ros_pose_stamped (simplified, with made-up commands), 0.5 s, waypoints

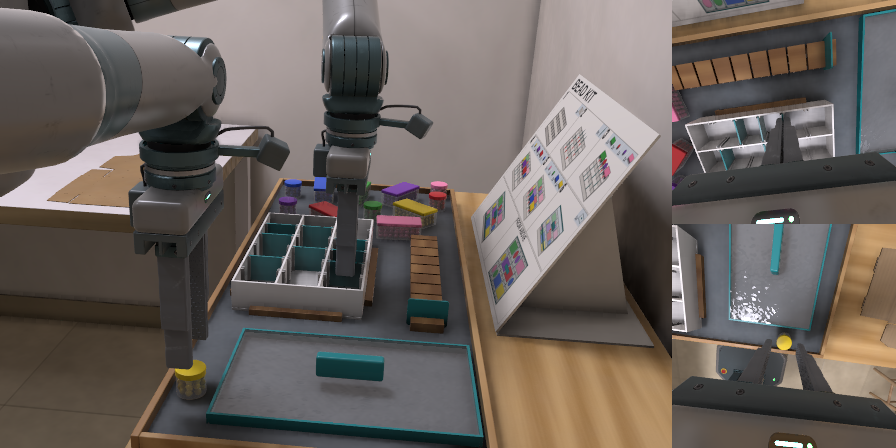R 431 -185 857, 0 0 -100, 5 -100 0, 45. L 553 87 834, 0 0 -100, 5 -100 0, 1. Camera 658 -803 1228, -13 93 -35, 99 15 4
right_pose: {position: {x: 0.4311, y: -0.1848, z: 0.8571}, orientation: {x: -1.000, y: -0.023, z: -0.001, w: 0.002}}
right_gripper: {position: 0.0455}
left_pose: {position: {x: 0.5526, y: 0.0871, z: 0.8345}, orientation: {x: -1.000, y: -0.026, z: 0.000, w: 0.001}}
left_gripper: {position: 0.0012}

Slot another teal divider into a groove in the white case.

right_pose: {position: {x: 0.4312, y: -0.1849, z: 0.8570}, orientation: {x: -1.000, y: -0.023, z: -0.001, w: 0.002}}
left_pose: {position: {x: 0.5527, y: 0.0870, z: 0.8338}, orientation: {x: -1.000, y: -0.026, z: -0.001, w: 0.000}}
left_gripper: {position: 0.0195}
